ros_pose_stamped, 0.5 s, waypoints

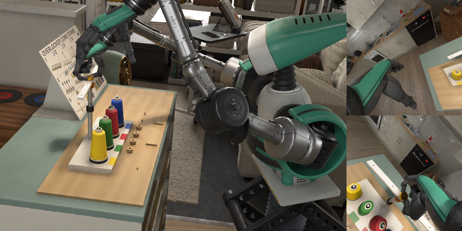R 637 -227 1103, 0 1 -100, 100 10 0, 4, tips 7 33 107, 28 59 106, 7 44 71, -10 42 64, -22 40 58. L 584 121 1296, 0 -1 -100, -100 0 0, 96, tips 15 12 123, 21 -106 124, 4 -106 125, -13 -107 122, -28 -104 102. Base. Camera 602 1126 1627, -17 -89 -43, -99 15 8
right_pose: {position: {x: 0.6367, y: -0.2270, z: 1.1034}, orientation: {x: -0.671, y: -0.741, z: -0.001, w: 0.004}}
right_gripper: {position: 0.0036}
right_thumb: {thumb_x: 0.0066, thumb_y: 0.0330, thumb_z: 0.1066}
right_index: {index_x: 0.0279, index_y: 0.0590, index_z: 0.1065}
right_middle: {middle_x: 0.0066, middle_y: 0.0441, middle_z: 0.0713}
right_ring: {ring_x: -0.0096, ring_y: 0.0416, ring_z: 0.0635}
right_little: {little_x: -0.0217, little_y: 0.0403, little_z: 0.0576}
left_pose: {position: {x: 0.5843, y: 0.1206, z: 1.2961}, orientation: {x: 0.707, y: -0.707, z: 0.003, w: 0.001}}
left_gripper: {position: 0.0960}
left_thumb: {thumb_x: 0.0151, thumb_y: 0.0120, thumb_z: 0.1231}
left_index: {index_x: 0.0211, index_y: -0.1057, index_z: 0.1242}
left_middle: {middle_x: 0.0040, middle_y: -0.1062, middle_z: 0.1253}
left_ring: {ring_x: -0.0125, ring_y: -0.1069, ring_z: 0.1215}
left_little: {little_x: -0.0281, little_y: -0.1044, little_z: 0.1022}
base: {forward: 0.0000, left: 0.0000, turn_left: 0.000}

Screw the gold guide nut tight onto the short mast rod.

right_pose: {position: {x: 0.6363, y: -0.2271, z: 1.1036}, orientation: {x: -0.671, y: -0.741, z: -0.001, w: 0.003}}
right_gripper: {position: 0.0000}
right_thumb: {thumb_x: 0.0154, thumb_y: 0.0392, thumb_z: 0.1041}
right_index: {index_x: 0.0212, index_y: 0.0525, index_z: 0.1029}
right_middle: {middle_x: 0.0066, middle_y: 0.0441, middle_z: 0.0705}
right_ring: {ring_x: -0.0096, ring_y: 0.0416, ring_z: 0.0636}
right_little: {little_x: -0.0216, little_y: 0.0403, little_z: 0.0577}
left_pose: {position: {x: 0.5840, y: 0.1205, z: 1.2962}, orientation: {x: 0.707, y: -0.707, z: 0.003, w: 0.001}}
